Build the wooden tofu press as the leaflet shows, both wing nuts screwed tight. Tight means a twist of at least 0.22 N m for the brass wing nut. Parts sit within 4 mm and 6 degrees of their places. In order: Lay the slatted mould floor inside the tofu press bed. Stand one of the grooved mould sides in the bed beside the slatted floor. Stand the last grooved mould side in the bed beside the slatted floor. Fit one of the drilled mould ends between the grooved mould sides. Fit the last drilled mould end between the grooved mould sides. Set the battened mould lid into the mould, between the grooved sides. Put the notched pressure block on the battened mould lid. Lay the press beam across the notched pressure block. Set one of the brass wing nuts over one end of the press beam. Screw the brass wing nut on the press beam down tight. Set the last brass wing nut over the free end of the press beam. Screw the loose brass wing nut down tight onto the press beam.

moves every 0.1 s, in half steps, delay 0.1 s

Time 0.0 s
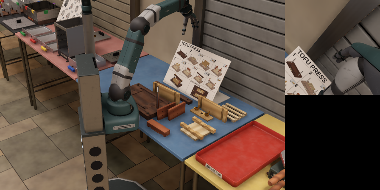C531 R569691763499600501567500575096t515488623i521606624m504606625e495652673

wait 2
Re498492499
R500502500e498482499
Re497472498
Re497466498
Re497462498
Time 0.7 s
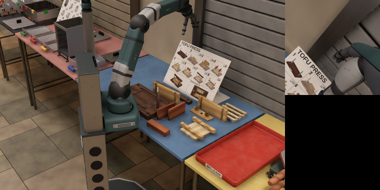C531 R569691763499600501567500575096t515488623i521606624m504606625e495648672

Re498458499
Re498458499
Re498458499
Re500460500
Re500464500
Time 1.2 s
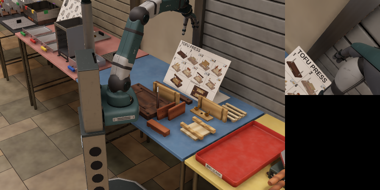C531 R569691763499600501567500575096t515488623i521606624m504606625e494639672

R500498500e500470500
Re500476500
hold
hold
hold
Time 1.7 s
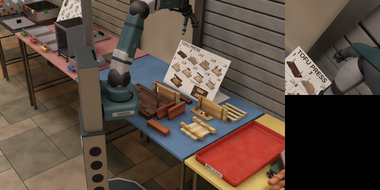C531 R569691763499600501567500575096t515488623i521606624m504606625e495632672

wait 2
Rt500498500i500503499m500501500
Rt500492496i500510495m500506497
Rt499484492i500517490m500514492
Rt501480487i500520485m500519487
Rt501483486i500517487m500517486
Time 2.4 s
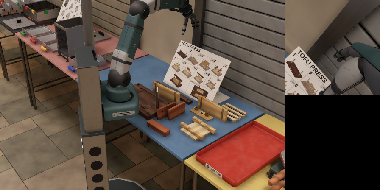C531 R569691763499600501567500575096t515480620i521612621m504612622e495632672

Rt504490490i500511489m500511490
Rt500496495i500505495m500506495
hold
hold
B494500506
